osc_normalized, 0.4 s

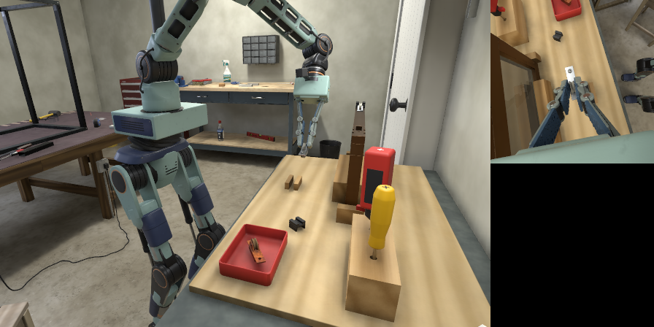R 553 36 168, 10 -49 -87, -98 -19 0, 12. Camera 835 -728 398, -50 79 -35, 85 53 -3

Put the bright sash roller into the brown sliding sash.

[0.302, -0.173, 0.485, 0.000, 0.000, 0.000, 0.89]
